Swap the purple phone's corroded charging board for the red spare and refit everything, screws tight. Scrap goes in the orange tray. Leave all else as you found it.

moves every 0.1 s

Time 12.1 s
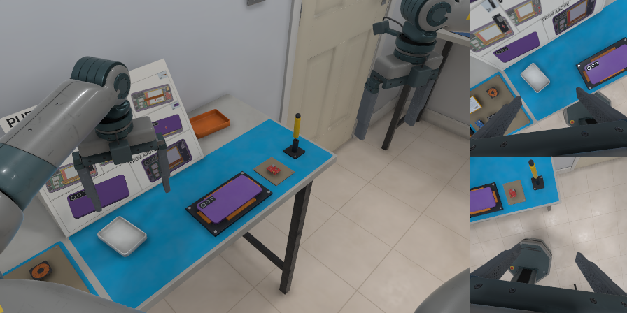C541 R583620410500600500593500538128e667565410 L446637373500600500593500538128e425582291

R501499499 L501499499
L505498495
L512497488
L523494477
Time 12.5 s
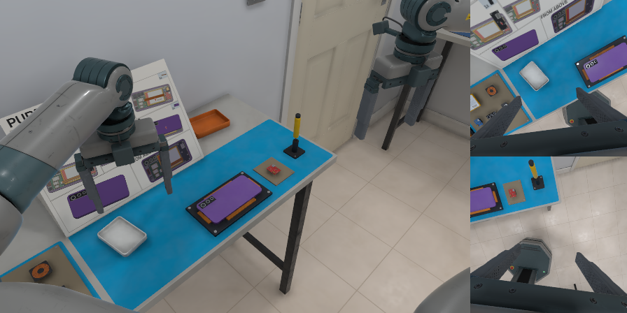C541 R583620410500600500593500538128e667565410 L448636371500600500593500538128e425582290

L534491465
L543490457
L548489452e499496478
L549489451e501493481
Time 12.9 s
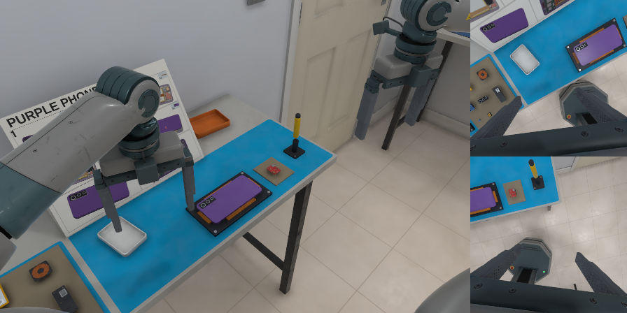C541 R583619409500600500593500538128e667565410 L462633356499600501593500538128e424582283

L548489452e501492482
L542491458e502493487
L534493467
L522496478
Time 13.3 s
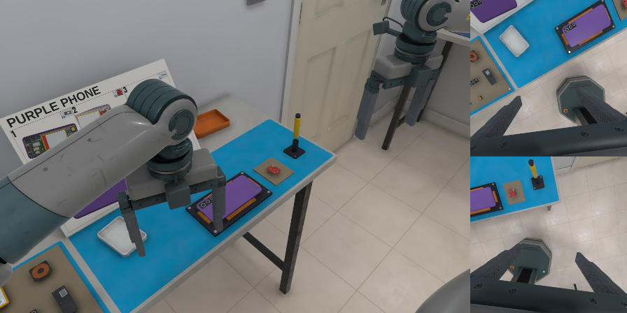C541 R583620409500600500593500538128e667565410 L475631342499600501593500538128e424580277

L512497489
hold
hold
hold
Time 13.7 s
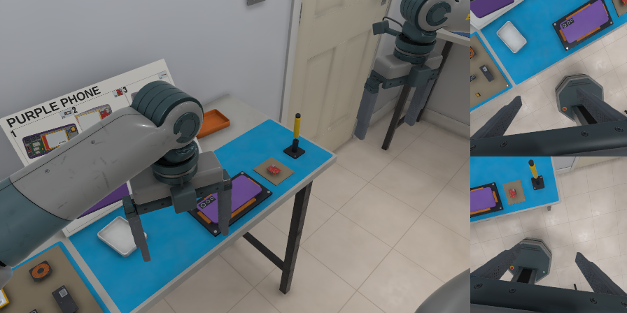C541 R583620410500600500593500538128e667565410 L477630341500600500593500538128e425579276

L501499499
hold
L502498498
hold
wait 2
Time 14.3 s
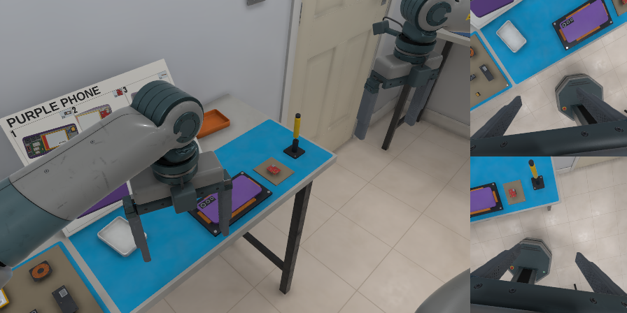C541 R583619410500600500593500538128e667565410 L477630340500600500593500538128e425579276

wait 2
L502500501501499500500
L502500503502498499500
L502502506504497498500
L502503509505495497500
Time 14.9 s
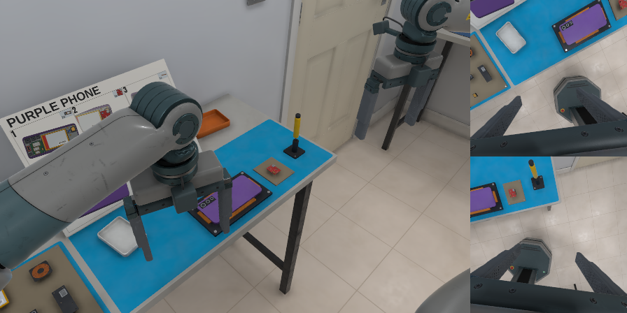C541 R583620410500600500593500538128e667565410 L478631342502600503592497540128e424580276

L502504513506493496500
L502504516508492495500
L502504519510490494500
L502504521511489493500
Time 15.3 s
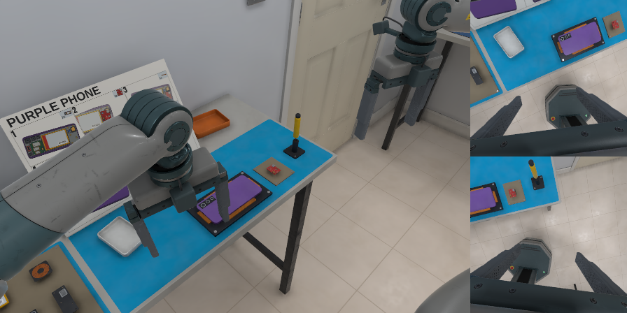C541 R583620410500600500593500538128e667565410 L478632348507599513586487549128e424583273

L501503524512488492500
L500502527514486491500
L499500530515485491500
L498499531517484489500
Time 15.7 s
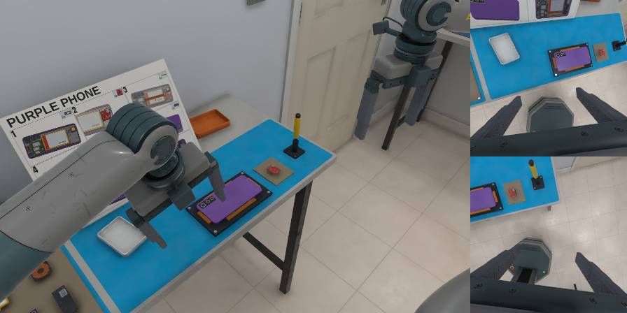C541 R583619410500600500593500538128e667565410 L478633358514594530575470559128e422588269

L496496532518483488500
L493493533519482487500
L491489533519482486500
L488486533520482485500
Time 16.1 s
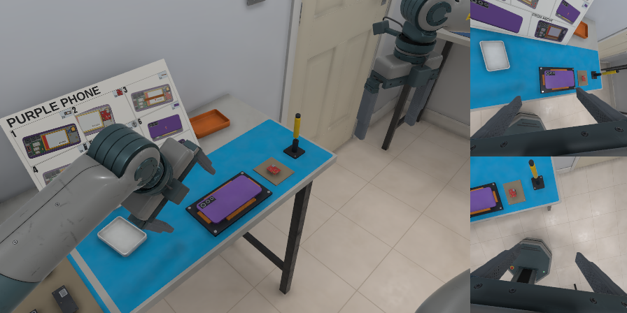C541 R583619409500600500593500538128e667565410 L475631369520582553554446564128e421594263

L485482531522482484500
L482479528523482483500
L480474524524483482500
L478471520524484482500
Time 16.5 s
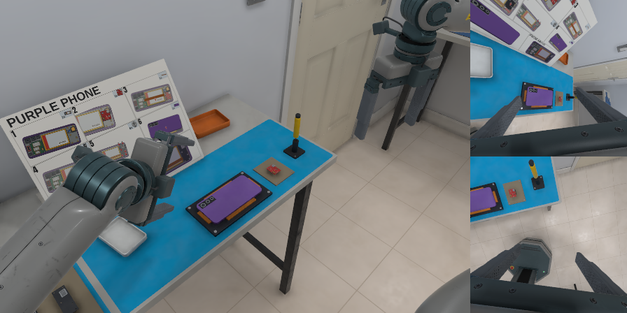C541 R583619409500600500593500538128e667565410 L469624380521561577527421555128e422602253

L477467515524486482500
L476464510525488483500
L477461504526490484500
L479458498527493487500
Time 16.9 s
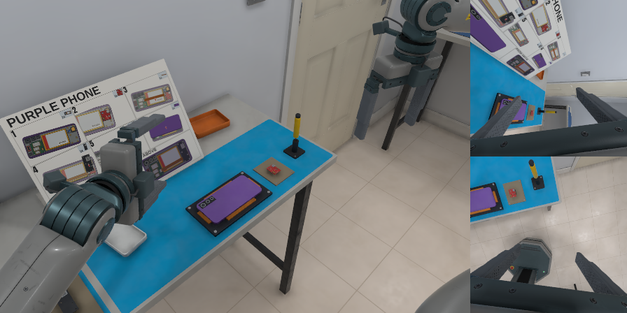C541 R583619409500600500593500538128e667565410 L460612383519531593502405531128e424609242

L484456493527497492500
L490454490528501499500
L499452489529504508500
L511451488531508519500
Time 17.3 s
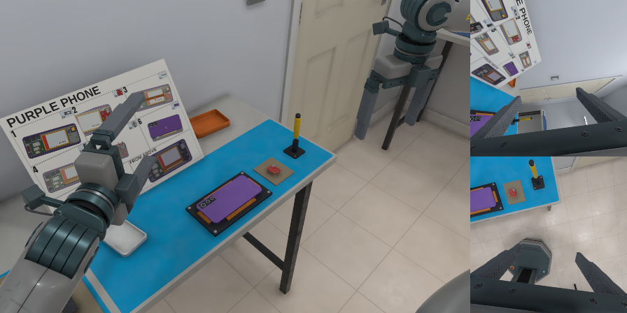C541 R583619409500600500593500538128e667565410 L457596380520498598503400497128e427613233

L525452488533511532500
L538456489536512544500
L548463490537511550500
L552472491536509551500
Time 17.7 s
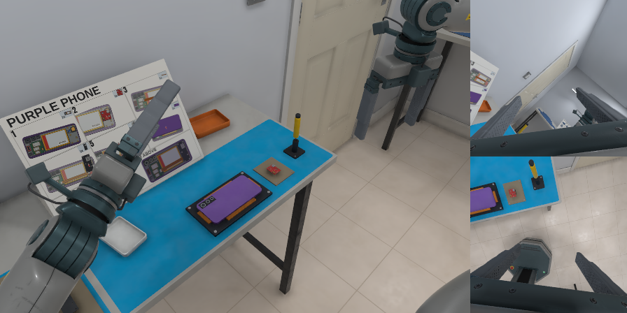C541 R583619409500600500593500538128e667565410 L470582377541473587547424454128e427612234

L553480490536508550500
L553487488537507548500
L554493485538508546500
L554498482540509544500
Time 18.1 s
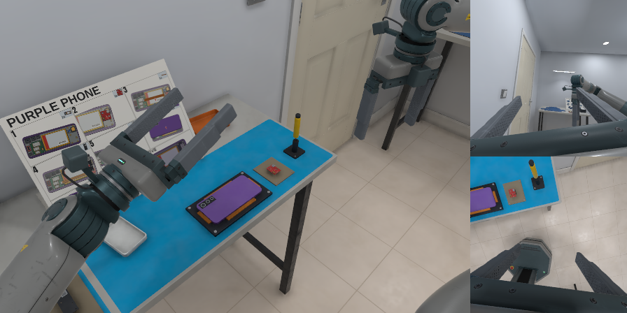C541 R583619409500600500593500538128e667565410 L488577372566468568568488428128e424610243

L554502478542510542500
L554508472544512541500e494490529
L554513465546514540500
L553520457548517540500
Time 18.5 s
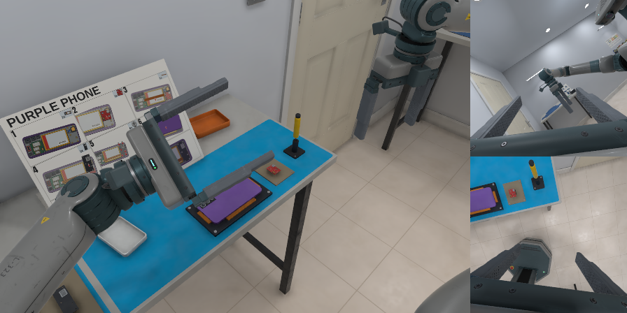C541 R583619410500600500593500538128e667565410 L506581362588477541546558433128e421607253

L550528450550521540500
L543537445551525539500e497489526
L534544443549528538500
L522549445546529537500
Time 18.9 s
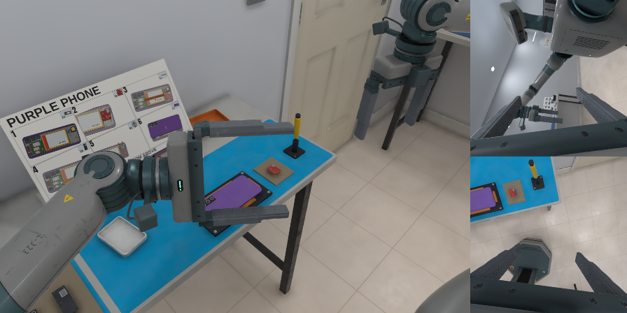C541 R583620410500600500593500538128e667565410 L520594343600507507495597477128e420604261

L510552450542529535500
L498552456538529534500
L487551464534529533500
L478548472530528532500
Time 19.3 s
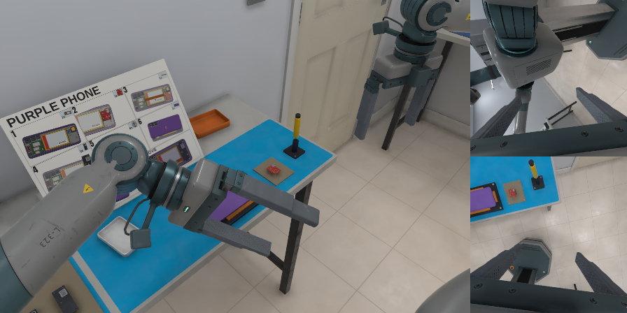C541 R583619409500600500593500538128e667565410 L518612329587548487458585531128e420601265

L472544480527526531500
L467538487524524530500
L463532492521522529500
L460526496518521528500
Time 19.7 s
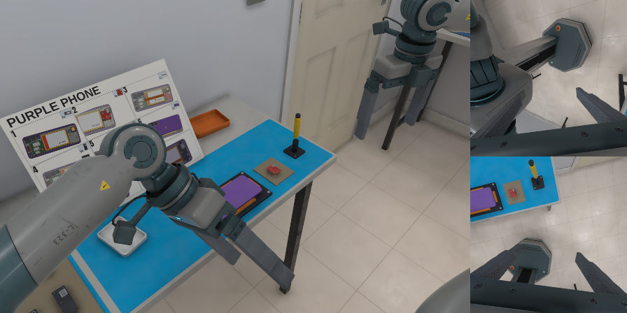C541 R583619409500600500593500538128e667565410 L506626324560579484447554566128e420598268

L460520500516519527500
L460514503514517525500
L462510505512515523500
L464506505510514521500
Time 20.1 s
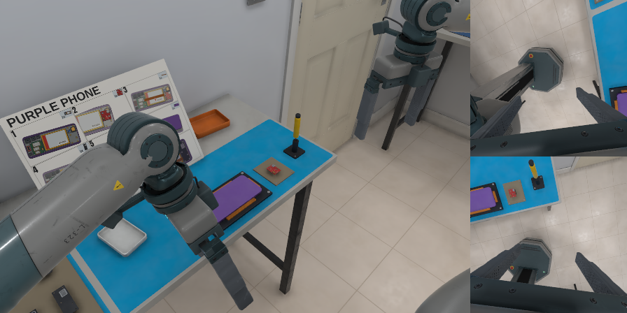C541 R583619410500600500593500538128e667565410 L492631326532594490451525583128e421596270

L468502505509512520500
L471499505507510518500
L475497505506508515500
L478497505505507513500
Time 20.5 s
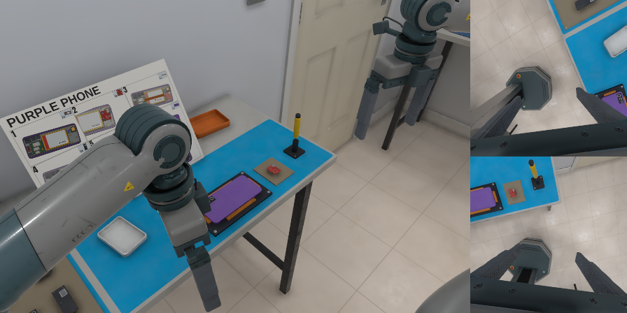C541 R583620410500600500593500538128e667565410 L482631328511599496458508590128e421594272

L482496504504505511500
L486496503503504509500
L491497501502503506500
L495498501501502504500
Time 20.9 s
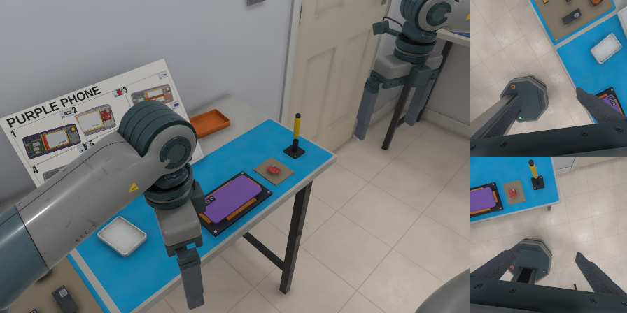C541 R583619410500600500593500538128e667565410 L477631329501600500462501593128e421593272

hold
hold
L501499499
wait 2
R493503496500505500468 L494503506500500500460
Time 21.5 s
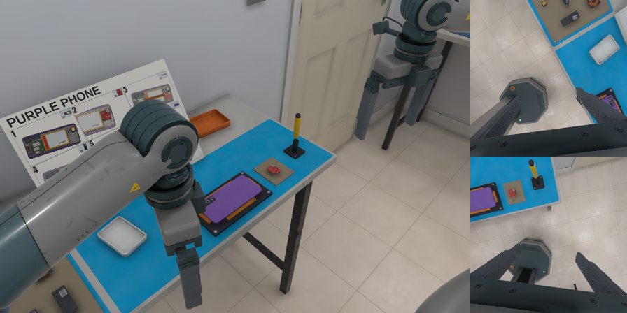C541 R583619410500600500593500538128e667565410 L476630329500600500463500593128e421592273

R482506492500512500500 L486509515501500500460
R467512486500522500500 L473517527501500500460
R454516481500529500500e456487503 L463523536500500500460e498513505
R446519477500534500500e446484501 L457527542500500500460e498512509
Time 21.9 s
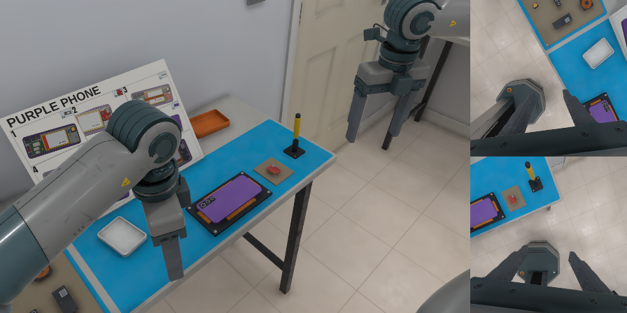C541 R573623406500600500599500516096e657563411 L469635337501600500463500593052e421596273

R442520475500537501500e441484498 L457528543501500501460
R441520475500538501500e438486496 L464523537501500501467
R441521475501539501500 L473517528
R442521475501539501500 L485509516
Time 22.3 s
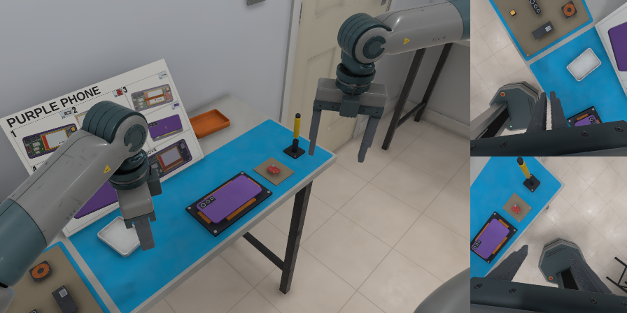C541 R552631398501600500596499471096e636557410 L455644351501600499463501593009e420599277

R441521474501539501500 L494504507
R441520474500538501500e435494484
R441520474500538501500e435495480
R442520476500537502500e438498478
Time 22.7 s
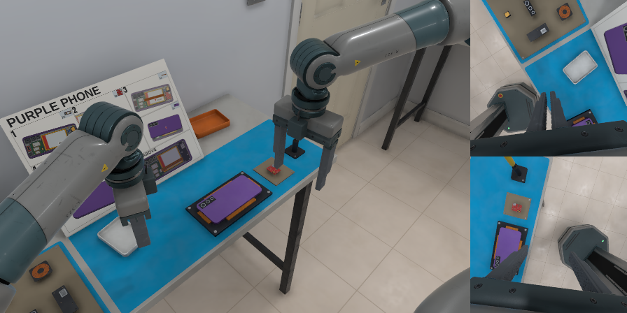C541 R531638389501600500572499431096e612554405 L453645353500600500463500593009e420600278

R446519477501536502500e442501477
R455515481500529502500e452503480
R467510486500522501500
R482505492500513501500
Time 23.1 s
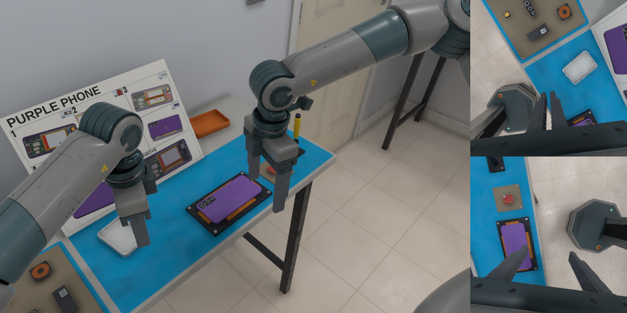C541 R514644383501600500542499409096e595554398 L453645353500600500462500593009e420600278

R493502496
hold
hold
hold
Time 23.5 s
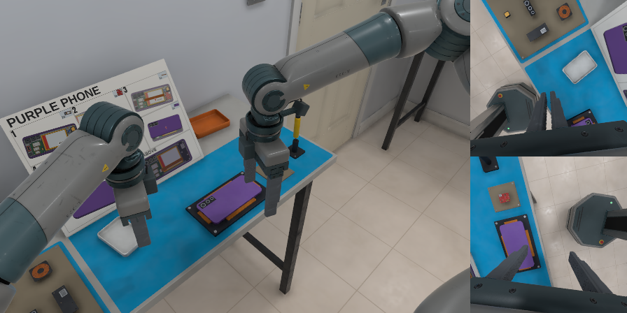C541 R512645382500600500537500407096e592554397 L453645353500600500463500593009e420600278

hold
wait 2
R503498499
hold
hold
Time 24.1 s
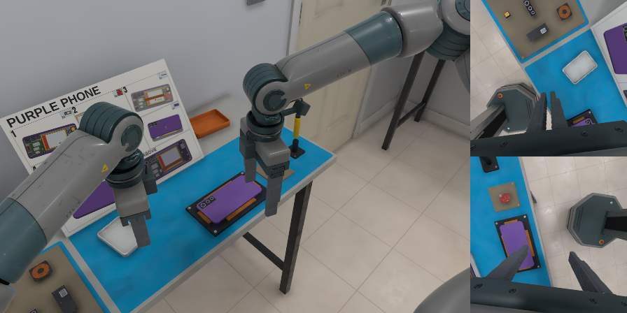C541 R512645382500600500537500407096e593554397 L453645353500600500462500593009e420600278

hold
hold
B502497503
B508489514
B516479529
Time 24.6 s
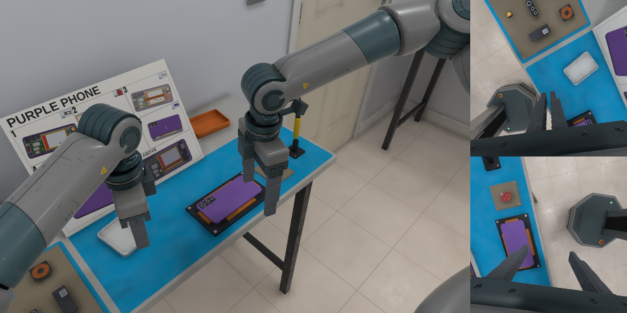C541 R511645382500600500540500408096e592554399 L453645351500600500460500592009e421600277

B525468542
B531460553
B536454561
B539452564
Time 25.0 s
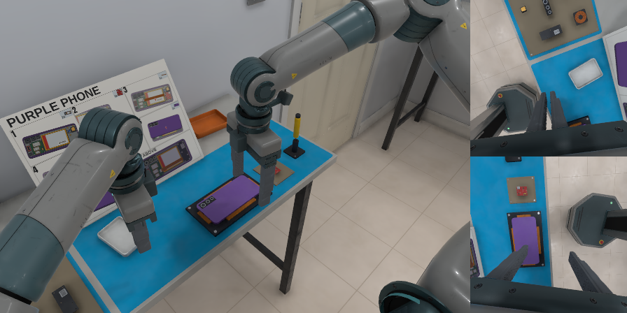C541 R506645389500600500554500416096e584554416 L454645349500600500446500584009e433600271

B539452564
R500499499 B536456561
B530461553
B523469541
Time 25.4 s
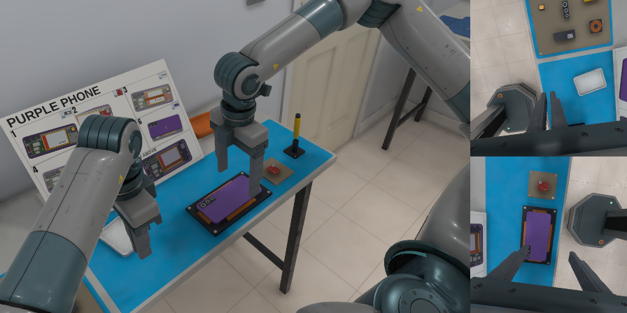C541 R499645394500600500568500426096e571554434 L455646346500600500432500574009e448600264

B515479527
B507491513
hold
hold
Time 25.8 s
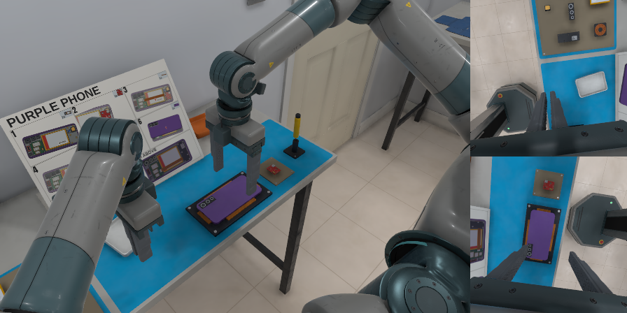C541 R498645394500600500570500429096e567554439 L455645344500600500430500571009e453600263

hold
hold
hold
hold
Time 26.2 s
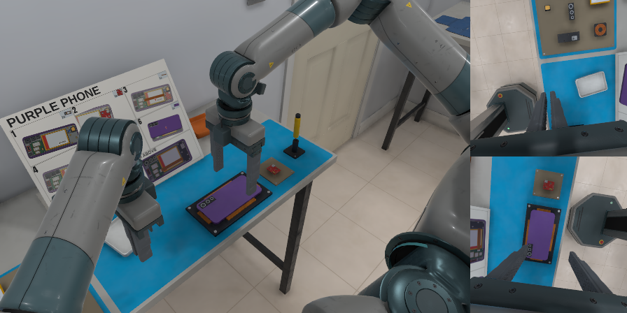C541 R498645394500600500570500429096e567554439 L455645345500600500430500571009e453600263

hold
hold
R500507503
R499516508
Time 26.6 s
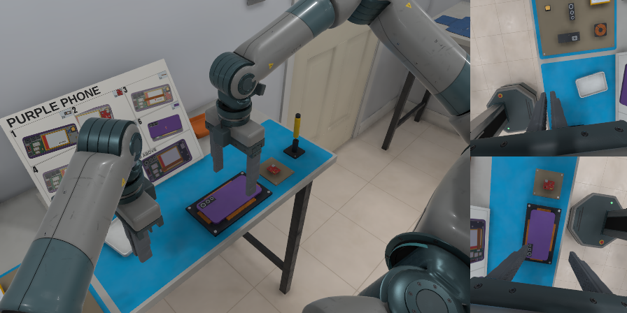C541 R498646394500600500570500429096e567554439 L455645345500600500430500571009e453600263

R497531514500501500500
R496541518
R496544519
R496539516500501501500
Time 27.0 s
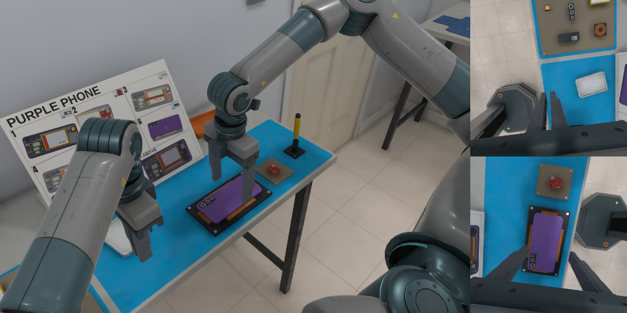C541 R496660400501600500569499428096e564562442 L455645345500600500430500571009e453600263

R498530511
R499523507
R501517503e494510500
R501515501e494509499
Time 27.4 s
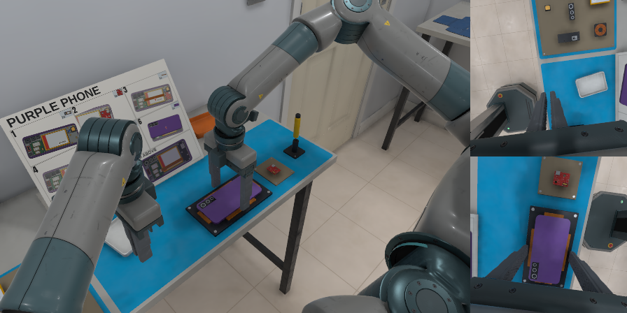C541 R495668403500600500569500428096e562567445 L455645345500600500430500571009e453600263

R502510500e496505498
hold
hold
R501498500
hold
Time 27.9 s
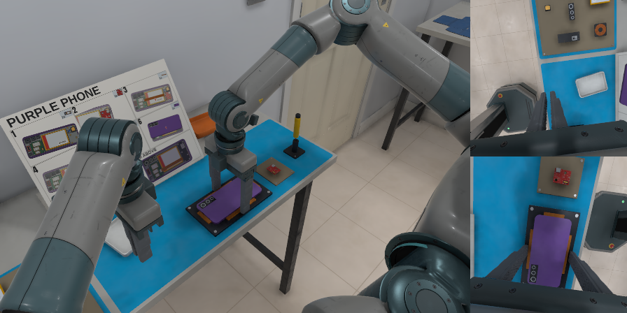C541 R495670403500600500569500428096e561568444 L455645345500600500430500571009e453600263

R501499500500500500460
R501499500500500500460
R501499500500500500460
R502499500500500500490
R502499500500500500490
R502499500500500500490
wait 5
R504499502
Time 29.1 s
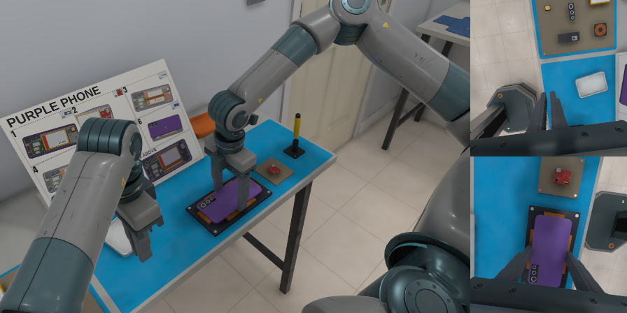C541 R495670403500600500569500428078e561568444 L455645345500600500430500571009e453600263

R506499504
R508499506
R510499508
R510498508
